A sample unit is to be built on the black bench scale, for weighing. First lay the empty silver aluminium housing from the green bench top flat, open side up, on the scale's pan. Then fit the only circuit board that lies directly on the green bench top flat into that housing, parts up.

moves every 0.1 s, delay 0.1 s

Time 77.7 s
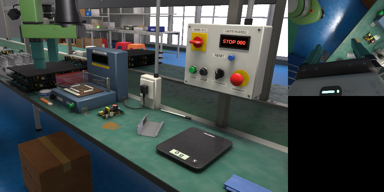C518 R429535427500600500501500600094e372494370

hold
R501500501
R504500504501498500500
R508501511501495499500
R514503518502493498500e511508514
R520505525503490497500e516514520
R527507530503486496500e521516524
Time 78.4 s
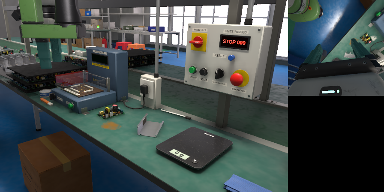C518 R434536432502600502493498600094e376497376

R532509534503483496500e527517527
R538512536503481496500e533518529
R544517537502480495500e538522530
R548521537501478495500e544522530
R552526534500476496500e547524527
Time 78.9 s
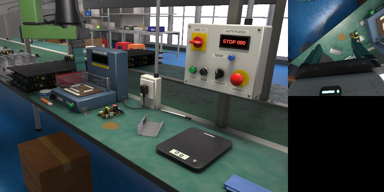C518 R450542449507599507465496594094e390505388

R555531530499475496500
R556536524498475497500e553526521
R556541518497475498500
R555542511496476500500e556528512
R551542506496478501500
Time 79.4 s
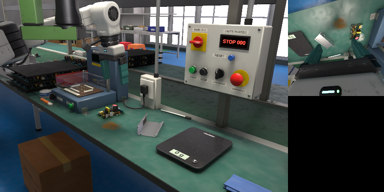C518 R479559463510599507428502569094e417518400

R547545500496480502500
R540543496497481503500
R535538493497484504500
R528533491498487504500e533517497
R522527491498490503500
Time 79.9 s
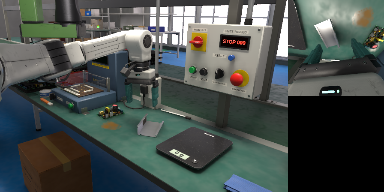C518 R502581463504600502408503540094e442528402

R514519493499492502500
R508510496
R503504498500498500500
hold
R500499500500500500500
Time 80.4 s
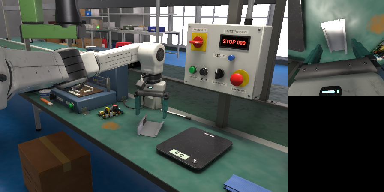C518 R509590460500600500404500528094e450532401

hold
hold
R500506500
R500513500
R500522499
R500526498500501500500
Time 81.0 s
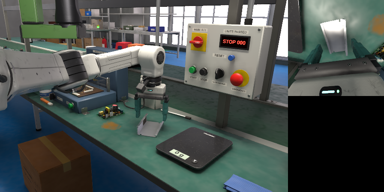C518 R509593460500600500404500528094e451534401

R500523498
R499517499
R499509500
R500503500
hold
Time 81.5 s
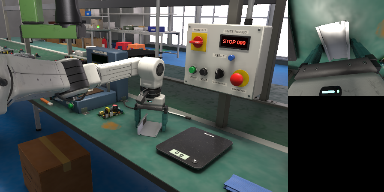C518 R508603459500600500404500529094e451539400

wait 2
R500499500500500500460
R500500500500500500460
R500500500500500500460
hold
R500499499500500500460
R500499499500500500460
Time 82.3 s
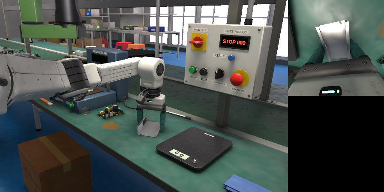C518 R509603459500600500404500529077e452539400

R500499500500500500490
R499500500500500500490
R500498500500500500490
R500493500
R501485499500499500500
R504475496500496500500
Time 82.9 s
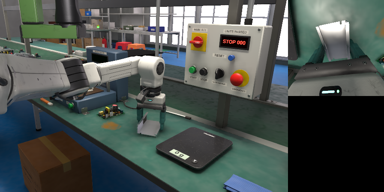C518 R509601459500600500404500529076e451538400

R509469491500490500500
R521474480500479500500
R532485469500468500500e508499499
R541494460499460500500
R544498457499455500500
